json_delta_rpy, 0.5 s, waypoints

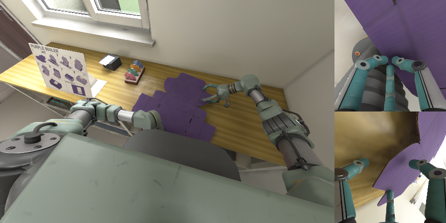R 612 -114 62, 1 70 -71, 1 71 70, 96, tips 0 -57 147, 45 26 146, -51 30 146. L 292 135 0, 9 -2 -100, 98 -20 9, 11, tips 0 13 146, 12 -7 146, -12 -7 147. Base. Head 15 59. Camera 90 17 660, 49 13 -86, 26 -97 0

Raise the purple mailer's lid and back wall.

{"right": {"position": {"x": 2.6, "y": 3.9, "z": -6.1}, "grip": 0.54, "thumb": {"thumb_x": 0.0, "thumb_y": 16.3, "thumb_z": 0.0}, "index": {"index_x": -16.3, "index_y": -9.6, "index_z": 0.0}, "middle": {"middle_x": -4.4, "middle_y": 1.9, "middle_z": -0.2}}, "left": {"position": {"x": 0.0, "y": 0.1, "z": -1.7}, "rotation": {"roll": 0.1, "pitch": 0.5, "yaw": -0.4}, "grip": 0.11, "thumb": {"thumb_x": 0.0, "thumb_y": 6.7, "thumb_z": 3.2}, "index": {"index_x": -0.1, "index_y": 0.0, "index_z": 0.3}, "middle": {"middle_x": 0.2, "middle_y": -0.6, "middle_z": 0.4}}, "base": {"forward": 0.2, "left": -0.7, "turn_left": 0.0}, "head": {"pan": -0.1, "tilt": 0.0}}
